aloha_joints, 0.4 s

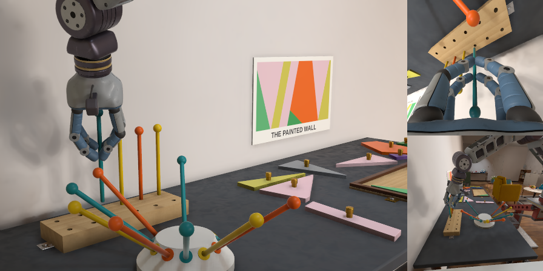R joints 80 54 67 -18 46 -36, 353 -770 155, -18 -29 -94, 85 -53 0, 0, tips 18 -6 146, 18 7 146, -18 9 147, -18 -11 147. Torso joints 429. Base. Camera 758 -49 326, -67 -72 -18, -74 68 0
[1.394, 0.934, 1.172, -0.322, 0.799, -0.637, 0.00, 0.018, -0.006, 0.146, 0.018, 0.007, 0.146, -0.018, 0.009, 0.147, -0.018, -0.011, 0.147, 0.429, 0.000, 0.000, 0.000]

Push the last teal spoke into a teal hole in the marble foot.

[1.395, 0.930, 1.172, -0.321, 0.804, -0.639, 0.00, 0.018, -0.003, 0.145, 0.018, 0.003, 0.144, -0.018, 0.002, 0.144, -0.018, -0.005, 0.144, 0.429, 0.000, 0.000, 0.000]
